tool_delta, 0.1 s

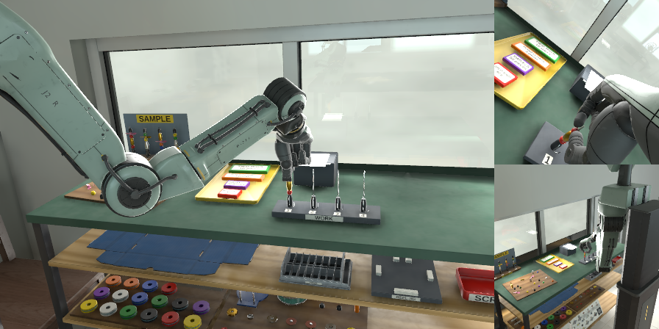R 84 372 965, 1 100 6, 28 -6 96, 1, tips 22 40 129, 25 69 131, 8 53 81, -14 50 73. Base. Camera 466, -2 32 95, 100 6 0

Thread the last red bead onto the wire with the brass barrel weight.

R500500500500500500504t500497500i499504500m500500503r500499503 B500500500
